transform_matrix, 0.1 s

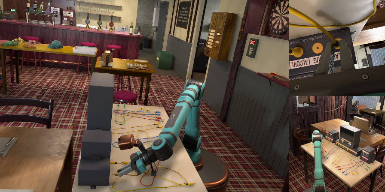R 791 593 51, 80 -12 -58, 15 99 0, 12. Camera 1056 1527 767, -32 -89 -32, -95 30 12
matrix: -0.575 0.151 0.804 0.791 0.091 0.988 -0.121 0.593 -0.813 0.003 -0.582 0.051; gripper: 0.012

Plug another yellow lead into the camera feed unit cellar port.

matrix: -0.571 0.159 0.805 0.794 0.090 0.987 -0.131 0.593 -0.816 -0.002 -0.578 0.045; gripper: 0.000
